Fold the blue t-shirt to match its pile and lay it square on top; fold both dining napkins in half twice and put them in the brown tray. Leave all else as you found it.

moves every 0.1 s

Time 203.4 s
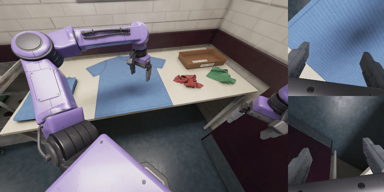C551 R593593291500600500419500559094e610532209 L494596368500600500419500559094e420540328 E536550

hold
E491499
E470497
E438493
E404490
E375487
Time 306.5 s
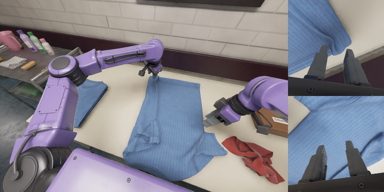C552 R569606301474596507429486431036e631572232 L511606377505593536440474575032e430560326 E517552

R539496523499515485500e497496513 L458496481491513504500e461502491
R539496525499515485500e497497515 L455497482491512504500e461503489
R540498526499514486500 L452498482491512504500e459504486
R538499525500513487500 L452498483492512503500e461506485
R526500517500509491500 L466499488494508502500e473502488
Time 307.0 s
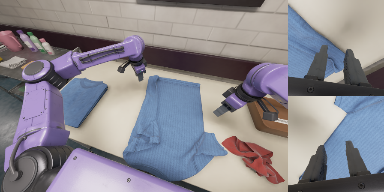C552 R587605313498600508413502450036e630570238 L490605369506597523457482589032e412561321 E517552

R512499508 L483500494e488501494
R503500502500501498500
hold
hold
hold
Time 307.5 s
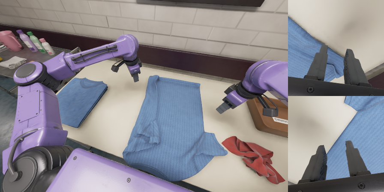C552 R590604315503600508412506453036e629570239 L486604368506598520460484590032e408561319 E517552

hold
R499500500
hold
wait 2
B500500496
B500500486
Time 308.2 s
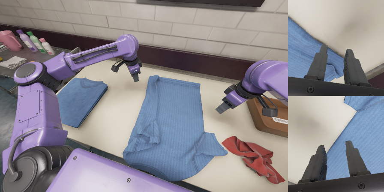C552 R590604315503600508412506453036e629570239 L486604368506598520460484590032e409561319 E517552

B500500470
R501500499 L502500500 B500500454
B500500442
R502500498 B500500433
L501500499 B500500428
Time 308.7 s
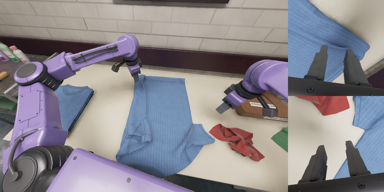C552 R590604315503600508412506453036e629570239 L487604368506598520460484590032e409561319 E517552

L501500499500501500500 B500500426
B500500429
L500499500 B500500434
B500500444
R499500500 B500500456
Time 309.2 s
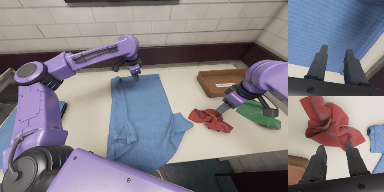C552 R590604314502600508412506453036e629570239 L487604368506598520461484591032e409561320 E517552

L498500500 B500500472
R498500501 B500500487
R498500502 L497500500500499500500
hold
L499500500
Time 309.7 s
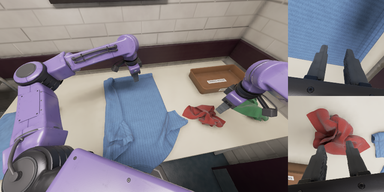C552 R590604315503600508412506453036e629570239 L486604368506598520460484590032e409561319 E517552

hold
hold
R493504500500502500506 L504504508501494498508
R486508500499503500500 L507508516503487497500
R481511500499504501500 L510511522504482496500
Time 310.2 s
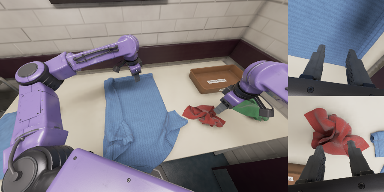C552 R588606315503600508411506455042e629570241 L487605370506597522454484587040e410561320 E517552

R482511500499504501500 L511511523504482495500
R482511500499504501500 L511511522504482495500
R481511500499504500500 L510511522504482495500e512506506
R481511500499505500500 L510511522504482495500
R481511500499505501500 L510511523504482495500
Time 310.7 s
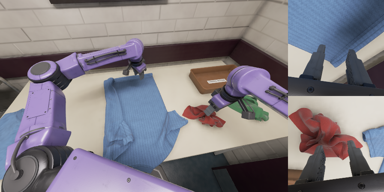C552 R579611315503600506408505461042e627570245 L492611381506596529429483569040e416563323 E517552

R481511500499505501500 L511511522504482495500
R481511500499504501500e496505511 L511511522504482495500
R481511500499504501500 L511511522504482495500
R481511500499504501500 L510511522504482495500
R482511500499504501500 L511510522504482495500e521505506
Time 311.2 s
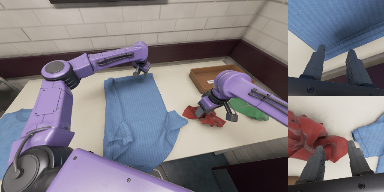C552 R571616315502600504405503468042e625571251 L497616391504593535411487544040e425564326 E517552

R482511500499504501500 L510510522504482496500e521507505
R481511500499504501500 L511511522504482496500
R481511500499505500500 L510511522504482496500
R481511500499505500500 L511511523504482495500
R482511500499504501500e493505512 L510511523505482495500
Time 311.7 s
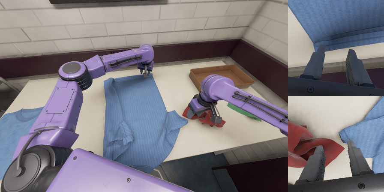C552 R563621315501600502403502474042e622572256 L502621400499591541402490519040e436567328 E517552

R481511500499504501500e493506512 L511511522505482495500
R481511500499504501500e493507512 L511511522504482495500
R481511500499505501500 L511510522504483495500
R483510500499504501500 L510510521504483496500
R488507500 L507506514503489497500
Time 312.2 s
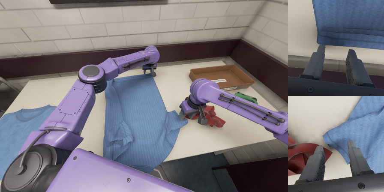C552 R553627315500600500402500482042e619574262 L507627412493589545401499487040e452571328 E517552

R494503500500501500500 L504503507
hold
R500499500
hold
hold
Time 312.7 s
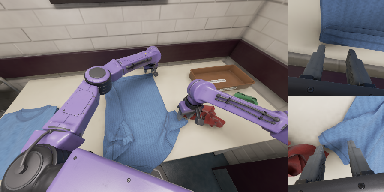C552 R552627315500600500402500483042e618574263 L508627414492588546401500483040e455571328 E517552

hold
R501500500
hold
R501500500
hold
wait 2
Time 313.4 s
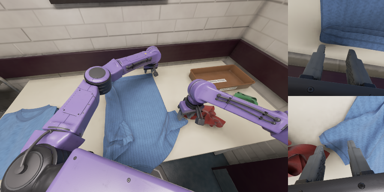C552 R552627315500600500402500482042e618574263 L508627414492588546401500483040e455571328 E517552

R500508498 L500506500
R500516497 L501513500
R500522496 L501519500
R500522497e502514497 L501518501
R500518498e501512498 L500515501
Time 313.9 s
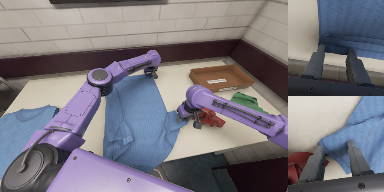C552 R552635314500600500402500483042e618577262 L508633414492588546401500483040e456574327 E517552

R500513499e500510499 L500511500
R500509500 L500508500
R499508500 L500508499
R499505500
hold
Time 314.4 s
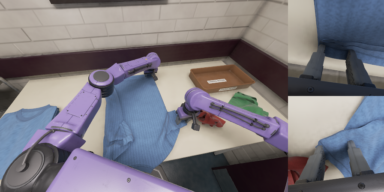C552 R552638314500600500402500482042e618580263 L508636414492588547401500483040e456576328 E517552

R500503500
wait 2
R500503500500500500490 L500503500500499500490
R500503500500500500490 L500503500500499500490
R501503500500500500490 L500503500499500500490
R501503500499500500490 L500503501499500500490
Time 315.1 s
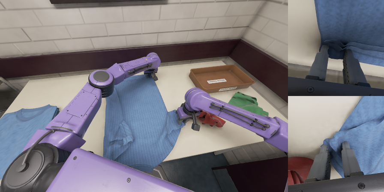C552 R552638314500600501402500482023e618580263 L508636414492588547402500483021e457576328 E517552

R501503500499500500490 L501503501499500500490
R500504500500500500490 L501503501500500500490
R500504500500500500492 L501503500500500500490
R501504500500500500492 L500502500500500500494
R501504500499500500495 L500503500499500500495
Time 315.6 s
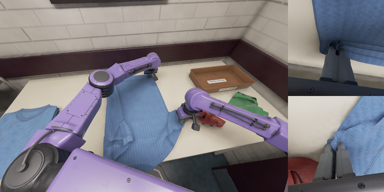C552 R552638314500600500402500482007e619580262 L508636414492588547402500482004e457575328 E517552

R501504500500500500495
hold
hold
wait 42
R499497500499500503500 L499498500
R496490499498500506500 L497493500e494499501
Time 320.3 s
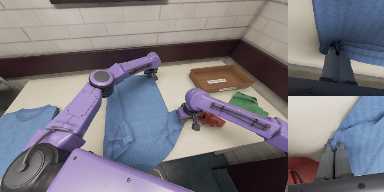C552 R552638314499600500402499482006e619580262 L508636414492588546402500482004e457575328 E517552

R493484499498500508500 L496489500
R490480498499500508500 L494487499
R486477496499500507500e499496501 L492486498501500499500
R480474495499500506500 L490486498501500497500
R476473495499500505500 L489487499501500497500
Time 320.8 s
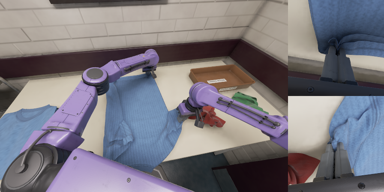C552 R548630313488599498402488483006e619578261 L506631413492588547402501482004e450573328 E517552

R473474495499500505500 L488488498500500497500
R472475495499500505500 L488488498500500497500
R472476494499500504500e491490512 L488489497500500497500
R472476495499500502500e486488516 L488491497501500496500
R473476495498500500500e483485518 L488491498501500496500
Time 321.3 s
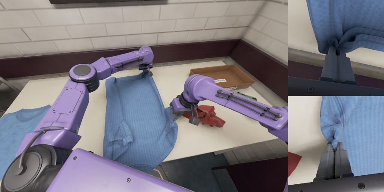C552 R534617310481598497403481483006e615572267 L500625412498588547402507483004e440569329 E517552

R474476495498500498500e480481519 L487491498501500496500
R474476495499500497500 L488491498500500496500
R474477495499500496500 L488492497500500496500
R473478495499499496500 L487493497500500496500
R471482494498499495500 L486494497501500496500
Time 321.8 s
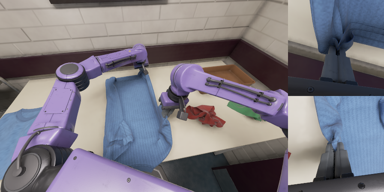C552 R523607308486599495403485483006e605561275 L495622411503588548402513483004e431567328 E517552

R469487494498500495500e469481517 L485496497501500495500e477503496
R469494494499500494500e467485517 L485498497501500494500
R469500494499500494500e466488516 L485501497501500493500
R470507494500500493500e465490515 L486503497501500493500
R471512493500500493500 L487504497501500493500
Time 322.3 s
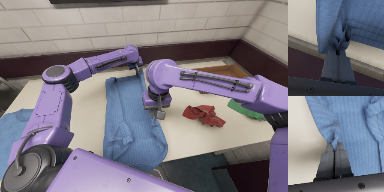C552 R508603305496600492402495483006e589554283 L487621410512586550404523483004e420569325 E517552

R473517494500500494500 L488505497501500493500
R475520494499500494500 L488506497501500493500
R477522495499500495500 L489508497501500494500
R479524495500500495500e472508509 L490508498501500494500
R481526496500500496500e474513509 L491509498501500495500
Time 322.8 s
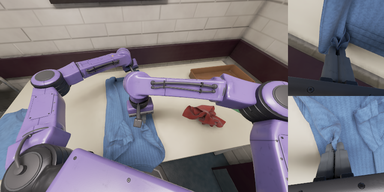C552 R496613303506599491402505483006e574553288 L482624409521583551407533483004e411571322 E517552

R483526496500500496500 L493508498501500495500
R489517498500500497500 L496506499
hold
R499501499
hold
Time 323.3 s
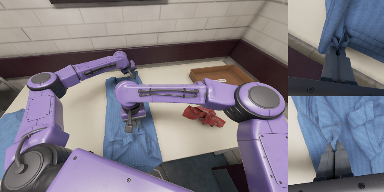C552 R492620302511599491402509483006e568556290 L480626408524582552409537484004e408573320 E517552

hold
R500500500
hold
R498503499500500498500 L499501499501500498500
R493507498500500494500 L497503499501500495500
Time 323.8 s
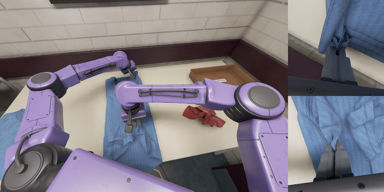C552 R491620302511599491402509483006e567556290 L480626408525582552409538484004e407573320 E517552

R488511497500500491500 L493505499501500491500
R484512497500500489500 L491506499502500490500
R484513497501500488500 L492506498502500490500
R486512497501500488500e460502497 L493506498502500490500
R489510497501501490500 L493506498502500489500
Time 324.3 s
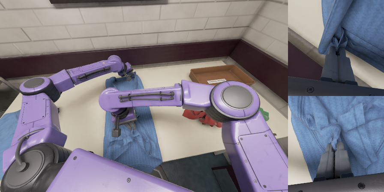C552 R485625300528596492405526483006e551555289 L477629407536576554415551485004e401575316 E517552

R493506498 L491506498502500489500
R496503499500500497500 L493505499502500491500
L496503499
hold
hold
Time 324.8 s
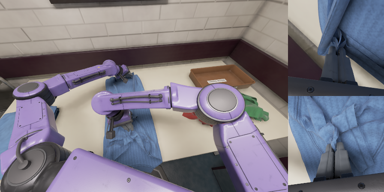C552 R483627300533594492407532483006e545556288 L474631407545570556422561486004e397578313 E517552

hold
hold
R500500500500500500526 L500500500500500500526
hold
hold
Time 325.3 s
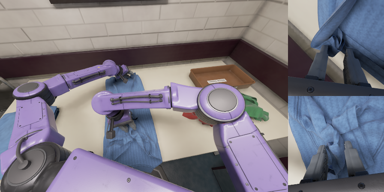C552 R483627300533594492407531483032e545556289 L474631407545570556422561486030e397578313 E517552

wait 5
L501500499
hold
hold
hold
hold
Re503507502
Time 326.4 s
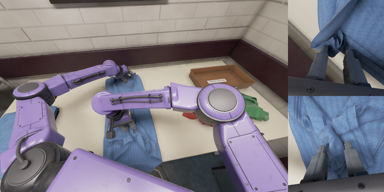C552 R483627300533594492407531483032e545556288 L474631407545570556422561486030e397578313 E517552

Re506518505
Re506527507
Re506528506
R494496499500500501500 L495497498
R486491498500500502500e493506499 L488494494
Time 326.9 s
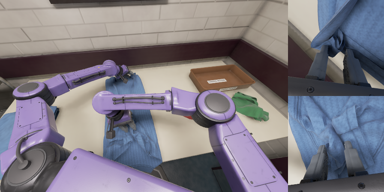C552 R483627300533594491406531483032e547565291 L474631407545570556422561486030e396577313 E517552

R484485497500500505500e495499499 L481490491499500501500
R488482498500500508500e505500501 L479487488498501504500
R497477500499500512500e521499503 L479483487497501508500
R503472501499500516500e532500504 L482480486496501513500
R506470502499500518500e537503504 L482478484495501515500
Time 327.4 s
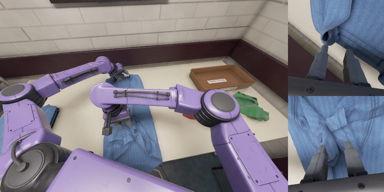C552 R478617299519598491403517483032e551564291 L465624401539575553417553485030e391574308 E517552

R506471503500500518500e537508503 L481477483495501516500
R515476508500500515500e539509501 L480477480495501516500
R528480516502500512500e542511499 L479477478494501515500
R540487523502500508500 L481478479494501513500
R546493525502500506500 L484482482495501511500
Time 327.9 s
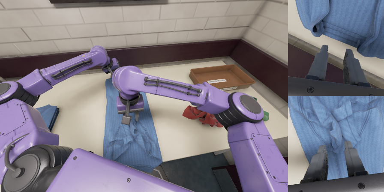C552 R488607305495600492402494483032e571569291 L456614392521586546407531483030e388570305 E517552

R548498526502500505500e545512490 L488487486496501509500
R548501526502500504500e543517488 L490490488497500508500
R548502526501500504500e538516487 L492491489497500507500
R548504526501500503500e534516486 L493492490497500506500
R548505526501500503500e531515485 L494494491497500506500
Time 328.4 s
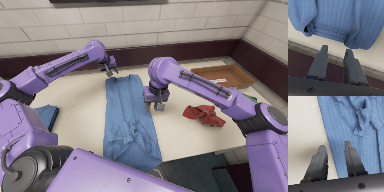C552 R510606317488599495402487483032e590575286 L451608387510590542403519483030e387567304 E517552

R548506526502500502500e527516485 L495494492498500506500
R548507526501501502500e525516484 L496495492498500505500
R548508525501501503500 L496496492498501505500
R536506519 L497497494
R519503510 L499499497499500502500
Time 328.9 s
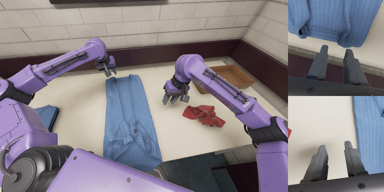C552 R531610328483598497403483483032e601583279 L449607383503592539402510483030e387566304 E517552

R504500503 L499500499
hold
hold
hold
hold
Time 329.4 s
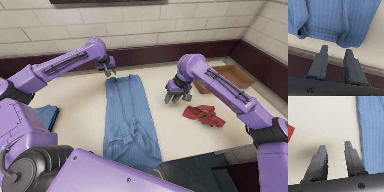C552 R532610329483599497403483483032e602583278 L449607383502592539402510483030e388566304 E517552

B500500502
B500500510
B500500524
R499500500 B500500541
R498500500500499500500 L498500499 B500500555
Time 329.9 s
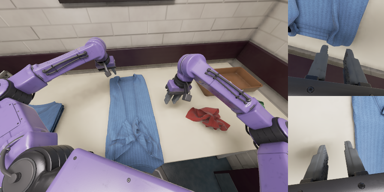C552 R532610329483598497403483483032e601583278 L449607383502592538402509483030e387566304 E517552

L497500499 B500500565
B500500571
B500500574
R500500500 B500500573
B500500569
